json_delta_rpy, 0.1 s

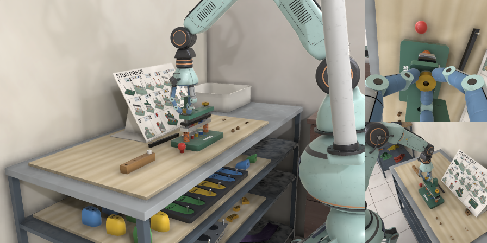R 452 92 152, 0 0 -100, 93 -36 0, 21, tips 0 -18 146, 16 8 146, -16 10 146. Base. Camera -269 1158 441, 55 -80 -25, -83 -56 -3

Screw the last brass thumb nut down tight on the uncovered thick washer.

{"arm": {"position": {"x": 0.1, "y": 0.0, "z": -0.8}, "rotation": {"roll": -0.2, "pitch": -0.4, "yaw": -3.8}, "grip": 0.04}}
